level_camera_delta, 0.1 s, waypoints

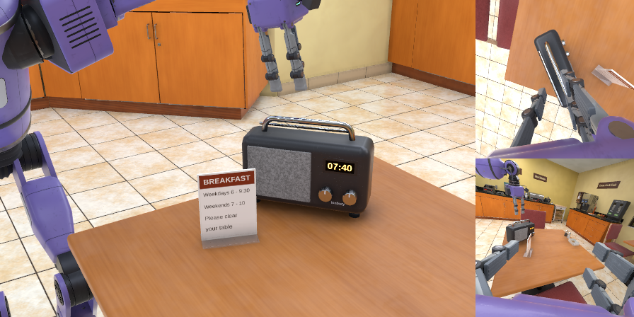R -396 233 681, 99 15 8, 8 2 -100, 128. L 98 284 1018, 20 98 -1, -51 9 -85, 36. Camera 553, -1 41 91, 100 3 0

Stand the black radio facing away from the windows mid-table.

R500500500500500500500 L510512466529485500500
